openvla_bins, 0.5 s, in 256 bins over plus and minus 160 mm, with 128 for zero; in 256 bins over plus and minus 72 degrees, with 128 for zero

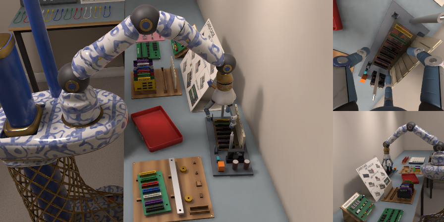R 226 26 1391, 6 78 63, 100 -5 -3, 93, tips 0 -55 147, 47 27 147, -48 28 147. Base. Camera 1003, -3 -78 -63

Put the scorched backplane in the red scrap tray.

134 148 140 128 128 128 169 128 128 128 128 128 128 128 128 128 128 128 128
